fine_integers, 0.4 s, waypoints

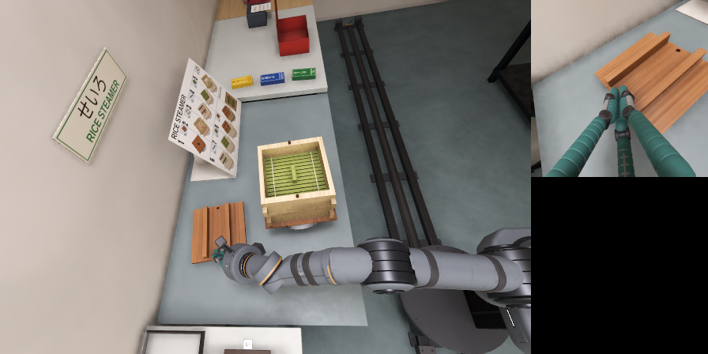R 916 -51 30, 71 -29 -64, -2 -92 39, 4. Base. Camera 625 132 813, 15 -51 -85, -99 -3 -16
91615,-5124,2981,25478,1847,10673,435,0,0,0

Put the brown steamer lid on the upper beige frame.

87584,-2619,2781,25776,3687,11045,730,1,3,2
